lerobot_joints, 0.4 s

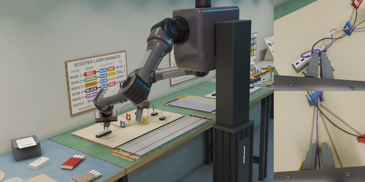R joints 36 3 -49 61 -63 -49 29, 480 66 821, 5 26 -97, 98 -21 0, 10. L joints -21 48 -2 100 -35 -8 34, 457 299 856, 58 -40 -71, -57 -82 0, 4. Torso joints 838. Base. Camera -939 1242 1442, 75 -62 -24, -65 -76 -5
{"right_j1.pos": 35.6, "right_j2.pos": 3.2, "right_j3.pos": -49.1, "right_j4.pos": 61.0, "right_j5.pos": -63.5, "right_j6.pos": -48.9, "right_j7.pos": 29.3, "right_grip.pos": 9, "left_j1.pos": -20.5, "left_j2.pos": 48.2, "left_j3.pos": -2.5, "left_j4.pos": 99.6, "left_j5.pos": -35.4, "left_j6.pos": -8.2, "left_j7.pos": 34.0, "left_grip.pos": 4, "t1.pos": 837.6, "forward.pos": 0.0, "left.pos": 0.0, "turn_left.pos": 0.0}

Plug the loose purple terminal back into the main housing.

{"right_j1.pos": 35.5, "right_j2.pos": 3.0, "right_j3.pos": -50.4, "right_j4.pos": 59.1, "right_j5.pos": -60.8, "right_j6.pos": -47.7, "right_j7.pos": 27.1, "right_grip.pos": 9, "left_j1.pos": -20.6, "left_j2.pos": 48.2, "left_j3.pos": -2.5, "left_j4.pos": 99.6, "left_j5.pos": -35.4, "left_j6.pos": -8.2, "left_j7.pos": 34.0, "left_grip.pos": 0, "t1.pos": 837.6, "forward.pos": -0.2, "left.pos": 0.0, "turn_left.pos": 0.0}
